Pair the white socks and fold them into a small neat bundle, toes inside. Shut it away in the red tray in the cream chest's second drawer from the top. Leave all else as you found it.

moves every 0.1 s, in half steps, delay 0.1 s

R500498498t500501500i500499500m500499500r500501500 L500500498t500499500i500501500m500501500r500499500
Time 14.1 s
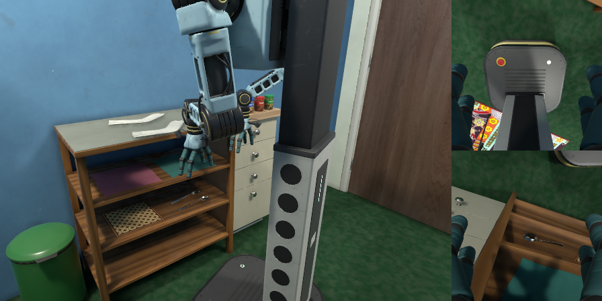C520 R520607561500600500446500416112t519434631i519566631m481566631r481434631e581507563 L474605493500600500554500584112t519566631i519434631m481434631r481566631e497541420

R500484498t500512500i500488500m500488500r500512500 L491490493500506500500t500488500i500512500m500512500r500488500
R500460498500498500500 L478476487500512500500
R502426498t500511500i500489500m500489500r500511500 L458454476500524500500t500489500i500511500m500511500r500489500
R500394498500496500500t500510499i500490499m500490499r500510499 L438436464500536500500t500489500i500511500m500511500r500489500
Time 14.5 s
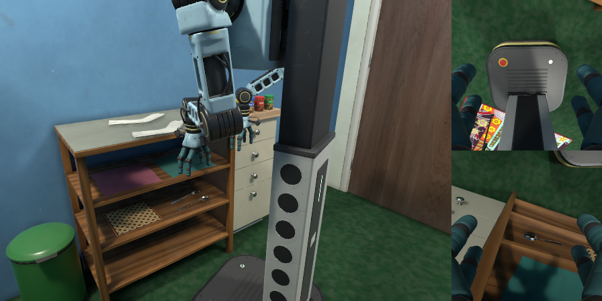C520 R520604561500600500446500416095t519445631i519556632m481556632r481444632e581505564 L472603492500600500557500582095t519555631i519444631m481444631r481556631e496542420

R502370498500494500500t500511500i500490500m500490500r500510500 L423420456500544500500t500489500i500511500m500511500r500489500
R500358498500494500500t500511500i500489500m500489500r500511500 L414412451500550500500t500489500i500511500m500511500r500489500
R501352496500494500500t500511500i500489500m500489500r500511500 L410406450500552502500t500489500i500511500m500511500r500489500
R501350496500494500500t500505500i500490500m500490500r500510500 L408406450500554502500t500496500i500510500m500510500r500490500e419500473
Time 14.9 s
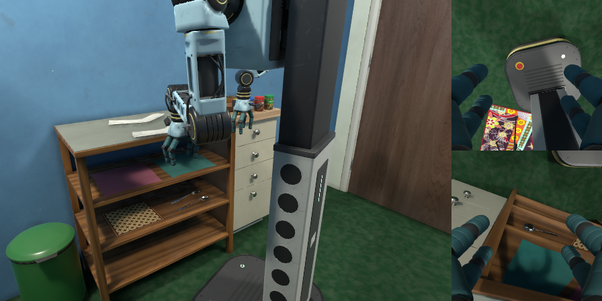C520 R519584562500600501448500414071t519457631i519545631m481545631r481455631e583490570 L460591485500600500575500566071t519543631i519456631m481456631r481545631e490543415

R501350496500494498500t500505500i500496500m500496500r500504500 L408404450498554500500t500496500i500504500m500504500r500496500e414496478
R501350496498494498500t500501500i500500499m500500499r500500499 L408404450498552500500t500497500i500504500m500504500r500496500e413490482
R497350494498494498500t500510499i500488499m500488499r500512499 L408404450498552500500t500490498i500512498m500512498r500488498e389478471
R491350495498494500500t500501500i500499500m500499500r500501500 L408404450500552502500t500499500i500501500m500501500r500499500e354456452
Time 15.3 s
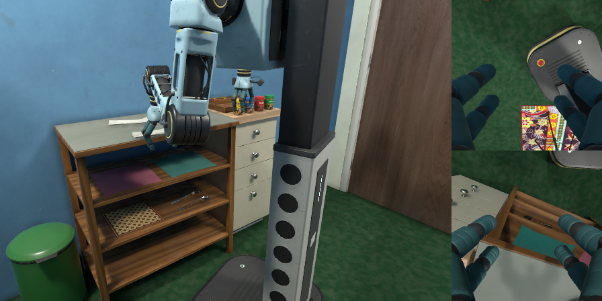C520 R519560561500600501451500413060t519463631i519539631m481539631r481461631e581464572 L445575477499600500591500541058t519537631i519462632m481462632r481538631e477542410

R469358494500492500500t500510498i500485498m500485498r500515498 L408404448498554500500t500490498i500516497m500516497r500484497e338436440
R445370494500492500500t500497500i500503500m500503500r500497500 L408404446498552500500t500503500i500496500m500496500r500504500e348420440
R426396492498492498500e491550525 L416412451498548500500t500503500e380422450
R420428493498492498500t500494501e477604550 L430426461500540500500t500506501r500508501e412434462
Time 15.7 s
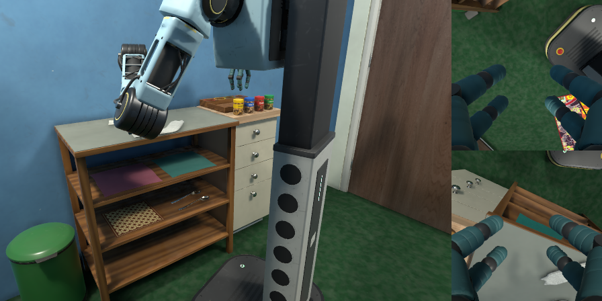C520 R514538561500600501455501411046t519468630i519531631m481531631r481469631e582448566 L430560469498600500599502512045t519532630i519470630m481470630r481530630e454534402

R427452498498498500500e460580546 L443440470500532498500e437446470
R432466501498500502500e440510531 L450446473500528500500e448448475
R415472500500500502500e403434515 L443440468500532500500e441432468
R388474493500496502500 L430426459500540500500e434410459
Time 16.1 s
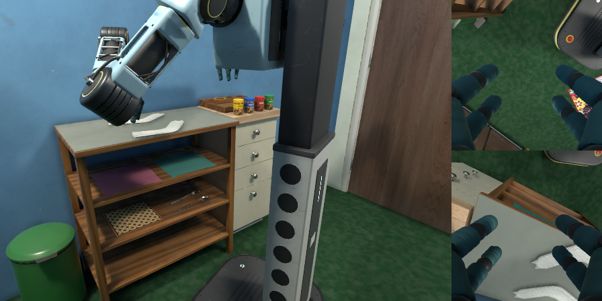C520 R502530561501600500457501410056t519464631i519536631m481536631r481464631e576458573 L421550465499600500600501493056t519536631i519464631m481464631r481536631e441524396

R365474489500494502500 L416414451500548500500e431390453
R353476486498492502500 L410408450500550500500e439382452
R367478486 L410408450500550500500e451382456
R393482489499494504500 L414408451500550500500e463390465
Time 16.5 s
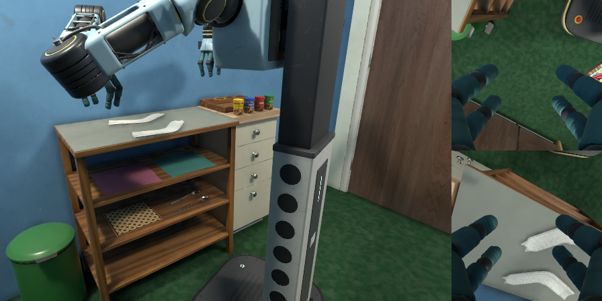C520 R481526560502600501460501409056t519464631i519536631m481536631r481464631e554443573 L407537457498600500595502468056t519536631i519464631m481464631r481536631e431509389

R430486492 L427418458500544500500e474406473
L442432464500534500500e483428482
L462454477500522500500e489454493
hold
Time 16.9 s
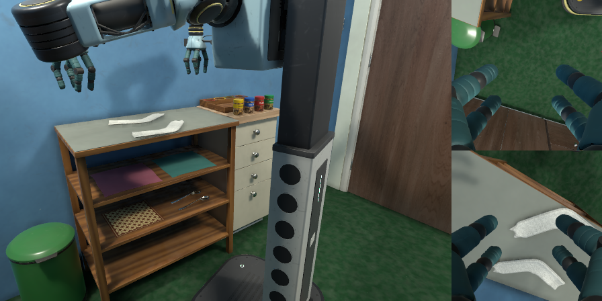C520 R470524558501600500461500408056t519464631i519536631m481536631r481464631e540440570 L395525451499600501584501446056t519536631i519464631m481464631r481536631e426493384

L493490495
L500496498500502502500
hold
hold
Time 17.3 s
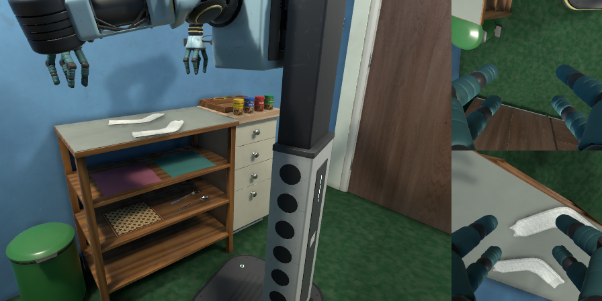C520 R470524559500600500461500408056t519464631i519536631m481536631r481464631e540440570 L394523450499600501583501444056t519536631i519464631m481464631r481536631e425490383

L504500499500500500500
hold
L504500499
R504498499
L504498499
hold
L504498499
hold
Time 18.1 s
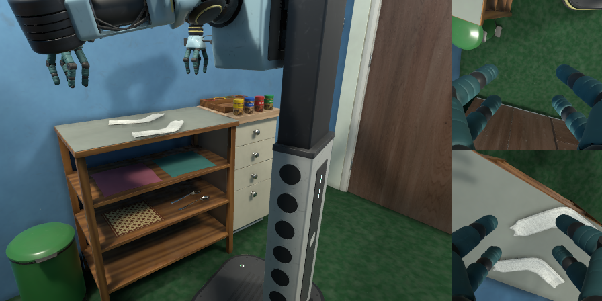C520 R470524558500600500461500408056t519464631i519536631m481536631r481464631e540440570 L394523450499600501582502443056t519536631i519464631m481464631r481536631e426490383

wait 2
R505496505500504502500
R511488519502510502500
R517478538505520503500
R528466559505532507500
R541456575505544509500e569496501
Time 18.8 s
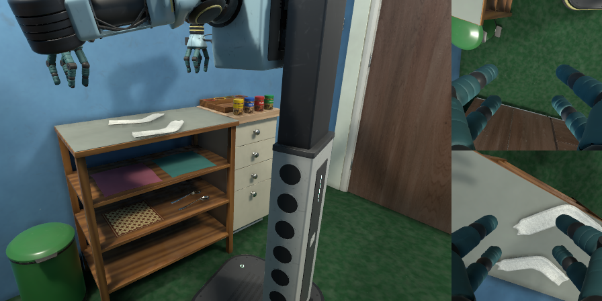C520 R471522561499600501457501410056t519464631i519536631m481536631r481464631e543440571 L394523450499600501582502443056t519536631i519464631m481464631r481536631e426490383

R553448588506554513500e585500498
R563444592502564516500e596510497
R573444591499570518500e607524497
R576450582493576521500e611542497
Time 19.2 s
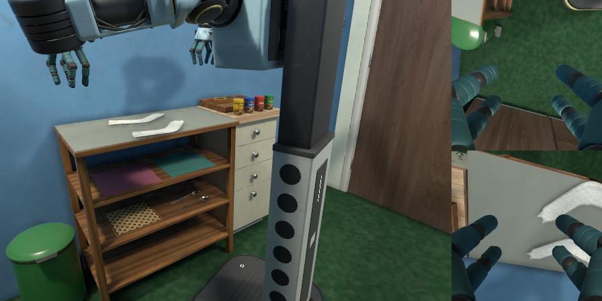C520 R478515574493600505434499425056t519464631i519536631m481536631r481464631e556440571 L394523450499600501582502443056t519536631i519464631m481464631r481536631e426490383

R576462568487578522500e607562497
R567476549479576523500e597582499
R552490527471570524500e581600501
R529504506465560523500e557614506
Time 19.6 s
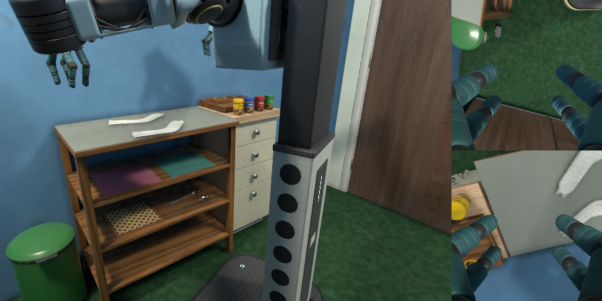C520 R489508587482598503410485459056t519464631i519536631m481536631r481464631e575450571 L394523450499600501582502443056t519536631i519464631m481464631r481536631e426490383

R504516485463546521500e528622512
R481528468466526517500e498622516
R464540457473500510500e469620523
R452552446482474502500e449604523
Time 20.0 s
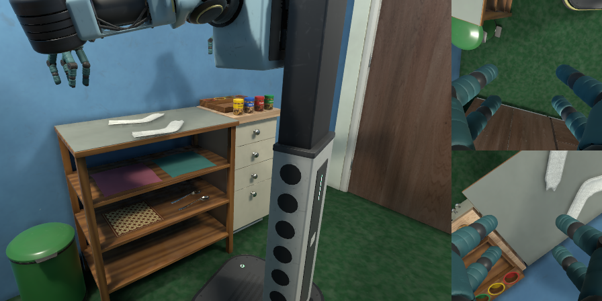C520 R491509587469595491406468490056t519464631i519536631m481536631r481464631e582469572 L394522450499600501582502443056t519536631i519464631m481464631r481536631e425490383

R441554438492454499500e423582527
R432550431501442494500e407562527
R427542427511436492500e397538527
R430532429517434490500e392520523
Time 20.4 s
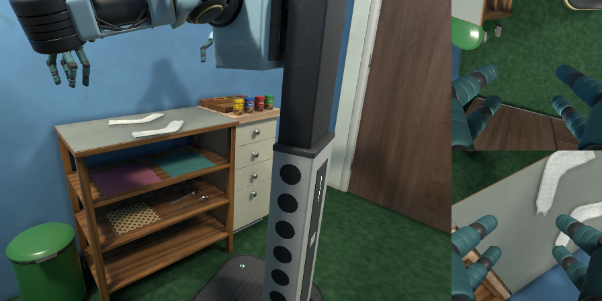C520 R483518578472593478409466476056t519464631i519536631m481536631r481464631e572483576 L394523450499600501582502443056t519536631i519464631m481464631r481536631e425490383

R437522436523434489500e394502519
R448514447526438486500e399486514
R458508457530442486500e413472510
R468502470530450486500e420468505
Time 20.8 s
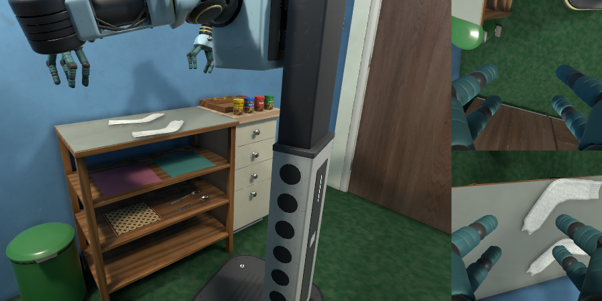C520 R472523567486597480423476441056t519464631i519536631m481536631r481464631e555485579 L394523450499600501582502443056t519536631i519464631m481464631r481536631e426490383

R475498479529458488500e436462503
R482496488525466488500e443466500
R487496494521474491500e455472498
R492496497515482494500e469480498
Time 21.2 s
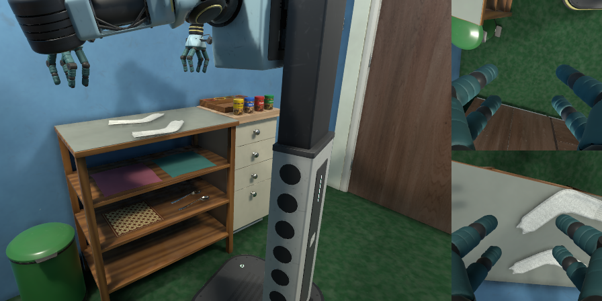C520 R467523564497600494439493421056t519464631i519536631m481536631r481464631e544480580 L394523450499600501582502443056t519536631i519464631m481464631r481536631e426490383

hold
hold
hold
hold
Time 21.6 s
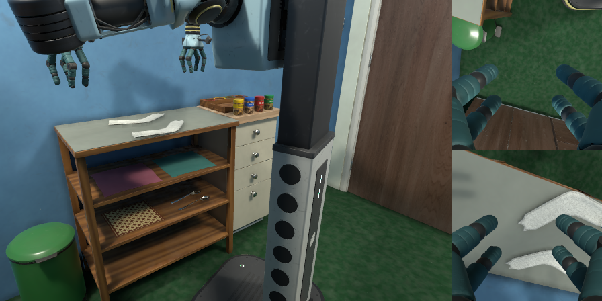C520 R466523563500600500446500416056t519464631i519536631m481536631r481464631e541477580 L394523450499600501582502443056t519536631i519464631m481464631r481536631e426490383

hold
B506502495
B515504487
B526507478
B534510472
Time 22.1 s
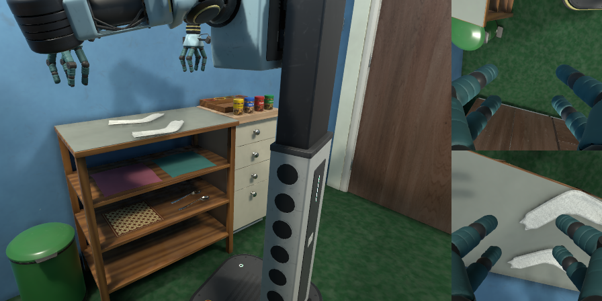C520 R466522565499600500444500417056t519464631i519536631m481536631r481464631e540477580 L392522453498600501581502442056t519536631i519464631m481464631r481536631e421490386

B542512466
B547513461
B551513457
B552513456
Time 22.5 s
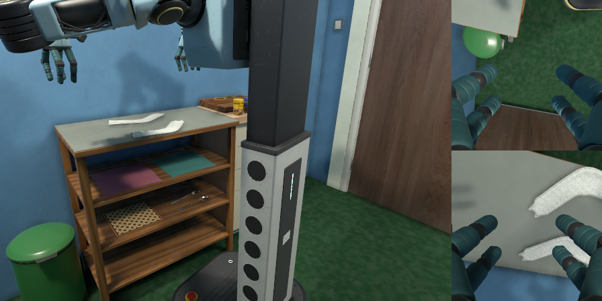C520 R460523577500600500436500423056t519464631i519536631m481536631r481464631e535477584 L375523473499600501575501434056t519536631i519464631m481464631r481536631e398490403

B551513457
B548513459
B544512463
R505498496500500500500 B537510469
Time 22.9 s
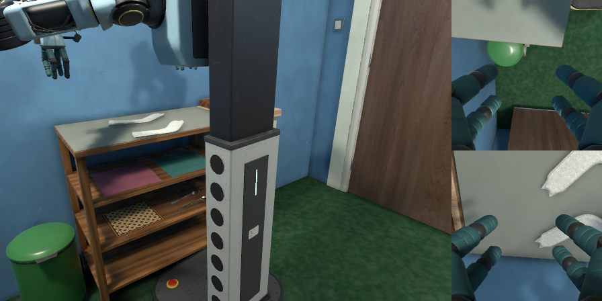C520 R455523593500600500427500432056t519464631i519536631m481536631r481464631e532477591 L357523501499600501566501425056t519536631i519464631m481464631r481536631e371490428

B529508476
B520505484
B510502492
hold
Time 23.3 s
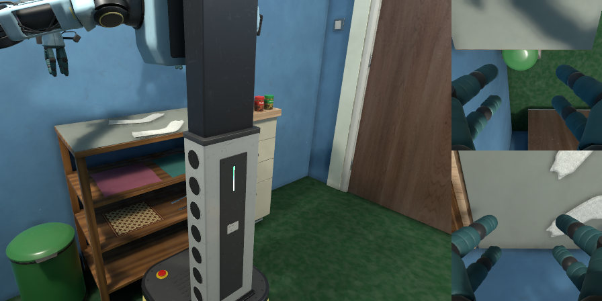C520 R453523603500600500422500438056t519464631i519536631m481536631r481464631e529477595 L348523519499600501560501420056t519536631i519464631m481464631r481536631e357490444

hold
hold
hold
hold
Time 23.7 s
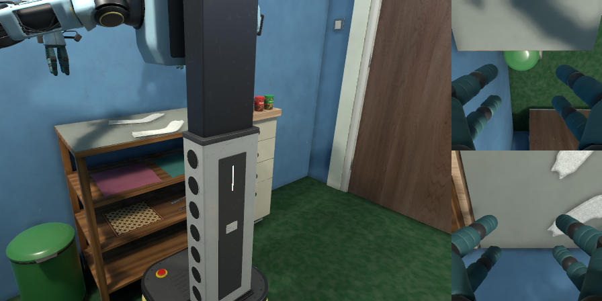C520 R454522603500600500421500438056t519464631i519536631m481536631r481464631e529477595 L349522519499600501560502420056t519536631i519464631m481464631r481536631e357490445

hold
hold
hold
R503500496 L503500496
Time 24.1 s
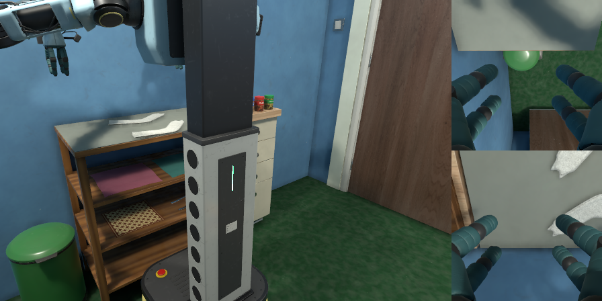C520 R453523604500600500421500438056t519464631i519536631m481536631r481464631e529477595 L348523520499600501560501420056t519536631i519464631m481464631r481536631e357490446

R502510499e496512502 L502510499e500512504
R500526500e496526502 L500526500e500528504
R500544500e498544501 L502544499e500544504
R502558499e498554501 L502558499e501554502
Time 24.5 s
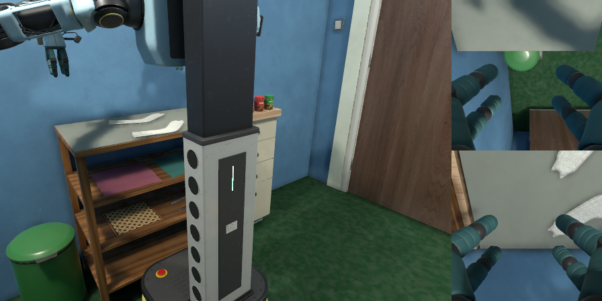C520 R453524604500600500421500438056t519464631i519536631m481536631r481464631e529479595 L348524519499600501560502420056t519536631i519464631m481464631r481536631e357491446

R502562499e498558501 L502562499e500556500
R504562498e498560501 L501562497e501558502
R503558496e498556501 L501556497e501558502
R501554497e498554501 L502552499e499556503
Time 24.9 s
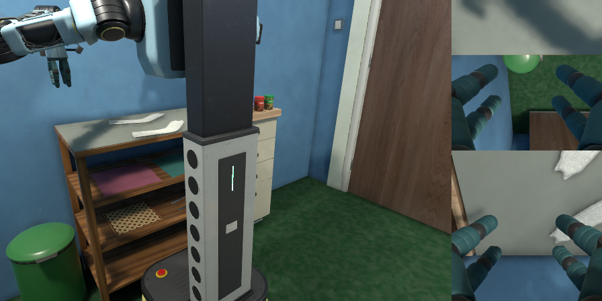C520 R453534604500600500421500438056t519464631i519536631m481536631r481464631e529487595 L348534519499600501560501420056t519536631i519464631m481464631r481536631e357500445

R501554497e498556501 L502554499e499556503
R502556499e496560502 L502556499e499558503
R502554499e498560501 L502556499e499560503
R502546499e496558502 L502546499e498560505
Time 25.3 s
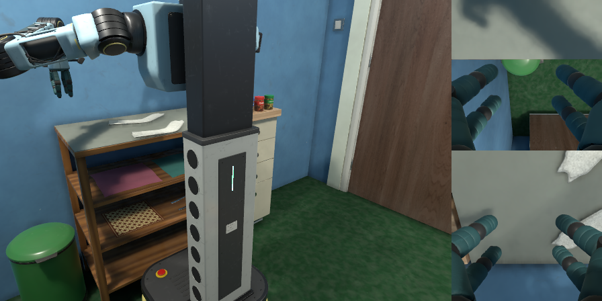C520 R453543604500600500421500438056t519464631i519536631m481536631r481464631e529497595 L348543519499600501560502420056t519536631i519464631m481464631r481536631e357509445

R502530499 L502530499e500546504
Le500524504
hold
hold
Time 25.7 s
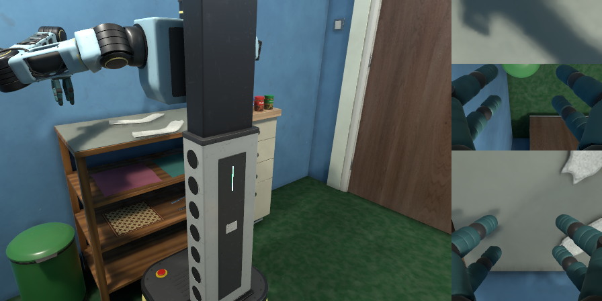C520 R453549604500600500421500438056t519464631i519536631m481536631r481464631e529504595 L348549520499600501560502420056t519536631i519464631m481464631r481536631e357516446

hold
E508499
E529497
E559494
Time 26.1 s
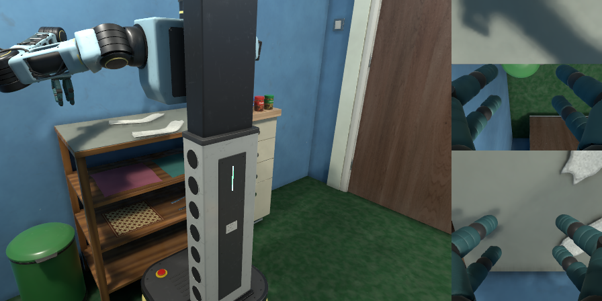C520 R453550604500600500421500438056t519464631i519536631m481536631r481464631e529504595 L348549520499600501560502420056t519536631i519464631m481464631r481536631e357516446

E592491
L501500497 E620488
E640486
L502500498 E650484
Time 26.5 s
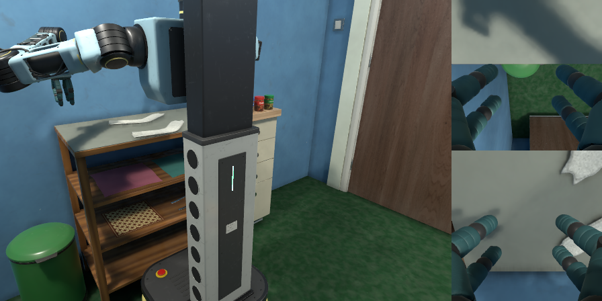C520 R453550604500600500422500438056t519464631i519536631m481536631r481464631e529504595 L348549520499600501560502420056t519536631i519464631m481464631r481536631e357516446

E650484
E639485
E618488
E589491
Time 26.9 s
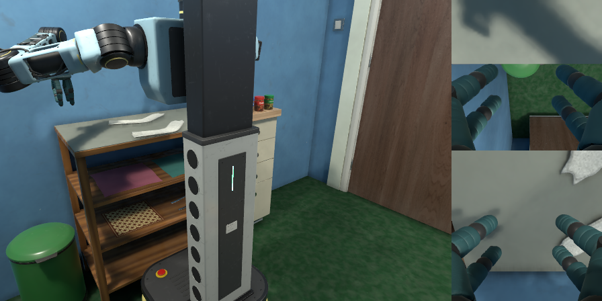C520 R453550604500600500421500438056t519464631i519536631m481536631r481464631e529504595 L348549519499600501560502420056t519536631i519464631m481464631r481536631e357516446

E554495
hold
hold
hold
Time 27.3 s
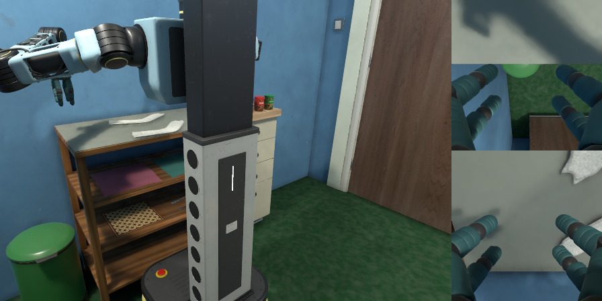C520 R453550604500600500421500438056t519464631i519536631m481536631r481464631e529504595 L348549519499600501560502420056t519536631i519464631m481464631r481536631e357516446

hold
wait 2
R482506501500498500500t500503500i500497500m500497500r500503500 L501498499500514500500t500505500i500495500m500495500r500505500
R459512505500494500500t500507499i500489499m500489499r500511499 L501500499500528500500t500507500i500493500m500493500r500507500
R424522512500488500500t500503500i500497500m500497500r500503500 L501500499500548500500
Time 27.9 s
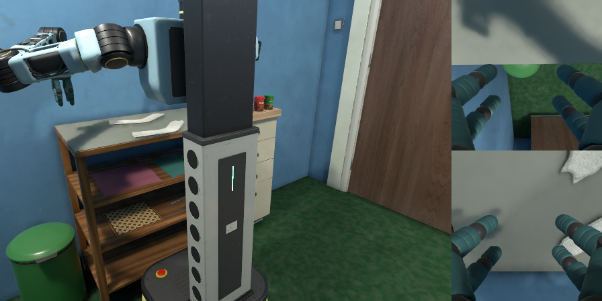C520 R452550604500600500422500438054t519465631i519535631m481535631r481465631e528504595 L348549519499600501557502418060t519538631i519462631m481462631r481538631e357516446

R399530517500484500500t500510498i500484497m500484497r500516497 L500502500500564500500r500504500
R383540520500482500500t500498500i500503500m500503500r500497500 L500500500501576499500
R379550521501482501500 L500500500501580499500
R384564519501484501500t500495501 L501500499501582499500
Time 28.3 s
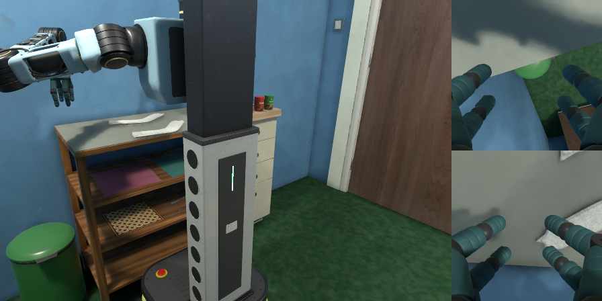C520 R436555607501600499427500431040t519471630i519527630m481527630r481473630e514506596 L348550520500600502525502403069t519543631i519458631m481458631r481542631e357516446

R396572516503486503500 L501500499500584500500
R417570513503490503500 L503500500501584501500
R439556510503492503500 L501500501501584501500
R464536505 L501500501501584499500
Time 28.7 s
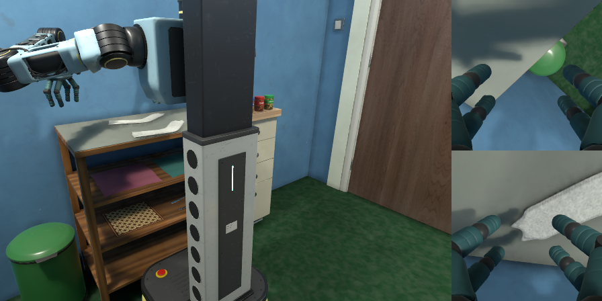C520 R420566609501600499433500426049t519467631i519532631m481532631r481467631e496510593 L348550520501600502479502402069t519543631i519458631m481458631r481542631e357516445

R483518502 L503498500500584500500
L503498500500582500500
L503500500500578500500
L503500500500568500500
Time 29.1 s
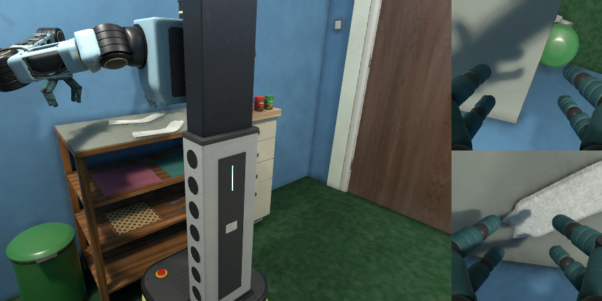C520 R416569610500600499434500425049t519467631i519533631m481533631r481467631e490511591 L348550520502600502437502422069t519543631i519458631m481458631r481542631e357516446

L503500500500554500500
L503500500500534500500
hold
L501498499
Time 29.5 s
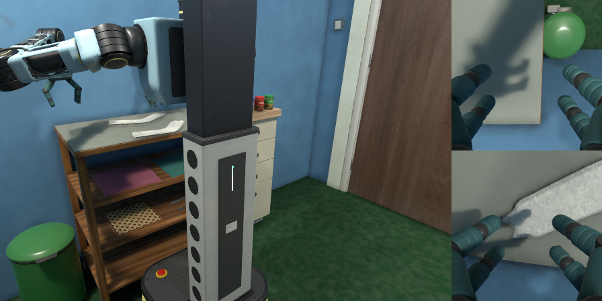C520 R416570610500600500434500425049t519467631i519533631m481533631r481467631e491512591 L348550520502600501418503443069t519543631i519458631m481458631r481542631e356516446

L501498499
hold
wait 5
R503512500t500505500i500495500m500495500r500505500
R503528500 L503496500
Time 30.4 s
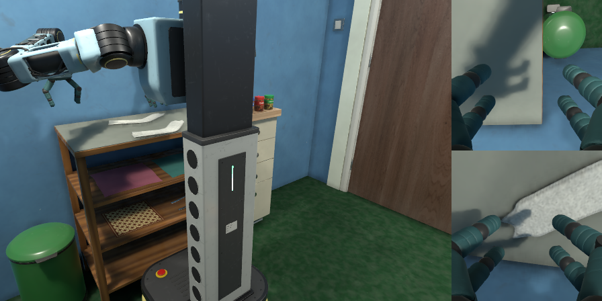C520 R416570610500600500434500425049t519467631i519533631m481533631r481467631e491512591 L348550520503600501417503444069t519543631i519458631m481458631r481542631e356516446

R503542497
R504548496500502500500t500508498i500488498m500488498r500512498
R504546496t500501500i500499500m500499500r500501500
R503542497
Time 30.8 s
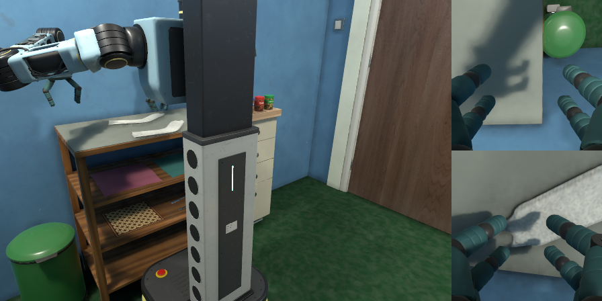C520 R416576610500600500433500425034t519475630i519524630m481524630r481476630e490514590 L348550520503600501417503444069t519543631i519458631m481458631r481542631e356516446

R503528497i500504501m500504501r500496501
hold
hold
hold
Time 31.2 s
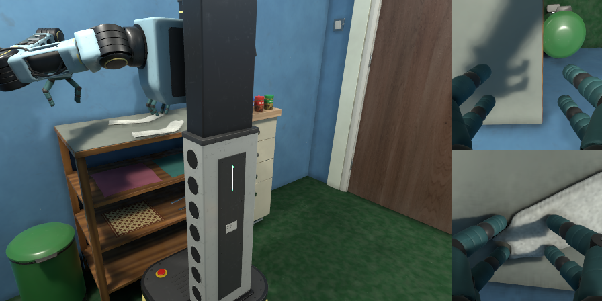C520 R416581610500600500433500426038t519473631i519527631m481527631r481473631e490516589 L348550520503600501417503444069t519543631i519458631m481458631r481542631e356516446

hold
R503504500
R503506500
hold
hold
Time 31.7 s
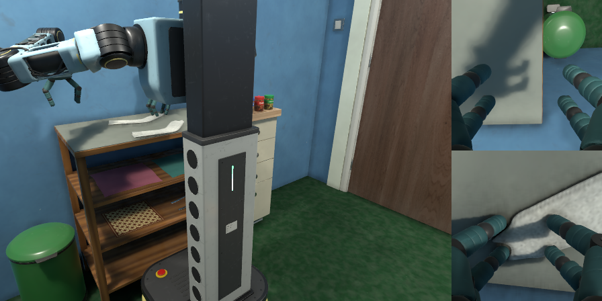C520 R416581610500600500433499426038t519473631i519527631m481527631r481473631e490517589 L348550520502600501417503444069t519543631i519458631m481458631r481542631e356516446

R503504500t500505500i500496500m500496500r500505500 L501500499
R501506499
Rt500505500m500496500
Rt500505500i500496500m500495500r500505500
Rt500505500i500496500r500504500
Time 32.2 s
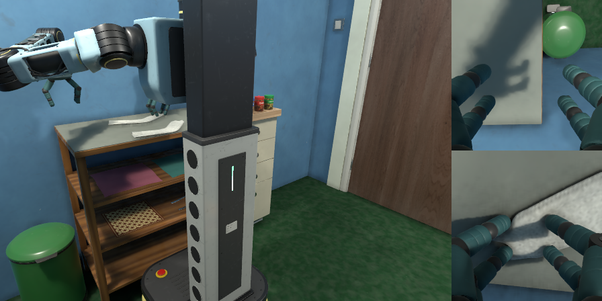C520 R416581609499600499433499426032t519477631i519525631m481525631r481477631e490517589 L348550520503600501417503444069t519543631i519458631m481458631r481542631e356516446

Rt500505500m500496500r500504500
Rt500505500i500501500m500501500r500504500
Rt500505500m500501500r500504500
Rt500505500r500504500
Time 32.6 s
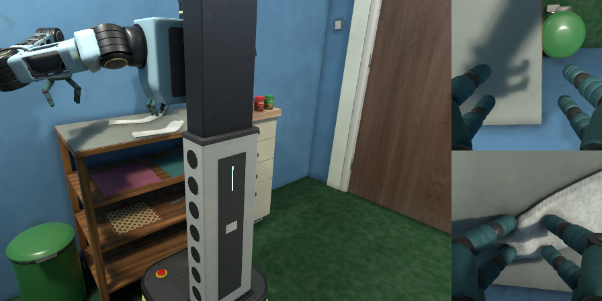C520 R416581609499600499433499426025t519483631i519524631m481524631r481481631e490517589 L348550520503600501417503444069t519543631i519458631m481458631r481542631e356516446

Rt500505500r500504500
Rt500505500i500501500r500504500
Rt500506499m500500501r500504500
Rt500506499r500504500
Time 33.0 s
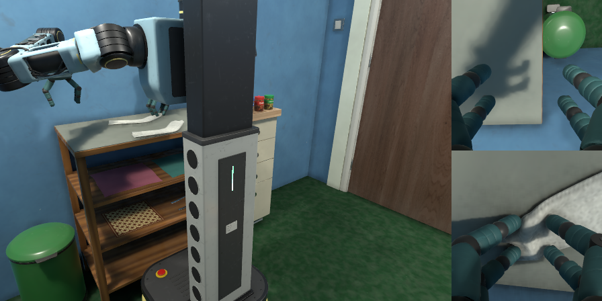C520 R416581610500600499433499426023t519487632i519526631m481526631r481486631e490517589 L348550520502600501417503444069t519543631i519458631m481458631r481542631e356516446

R504504499t500506499r500504500
Rt500504500i500501501r500504500
Rt500504501r500499501
Rt500504501
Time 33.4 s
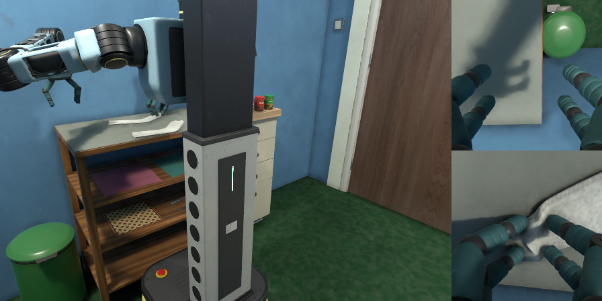C520 R416581610499600500433499426016t519494631i519526631m481526631r481490631e490517589 L348550520503600501417503444069t519543631i519458631m481458631r481542631e356516446

Rt500505500r500498500
Rt500506497i500490498m500488497r500511496
Rt500517489i500470489m500469488r500530484
Rt500525481i500456475m500455474r500541469
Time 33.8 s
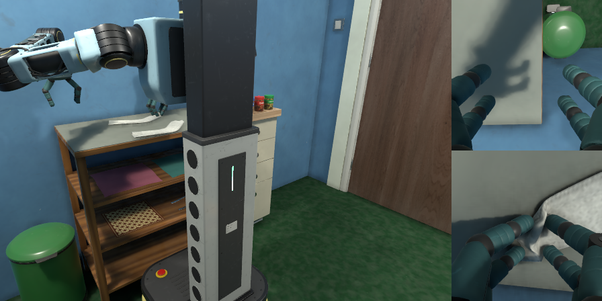C520 R416581609499600499433499426006t519501630i519523630m481523631r481493630e490517589 L348550520503600501417503444069t519543631i519458631m481458631r481542631e356516446

R504502502t500524481i500459473m500459472r500535469
Ri500459473
R503494500m500461473e493490501
R500476497
R495450488
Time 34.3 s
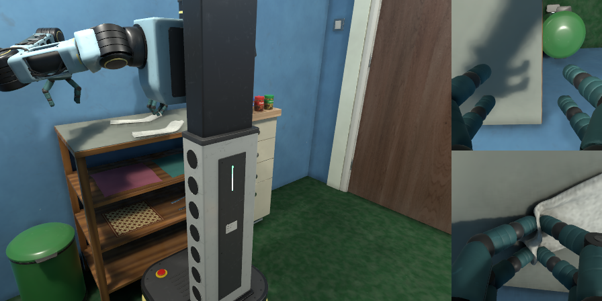C520 R416581609500600499433499426000t518503628i519518629m481516629r481500628e490517589 L348550520503600501417503444069t519543631i519458631m481458631r481542631e356516446

R484420471
R472396455
R463378442
R458368436
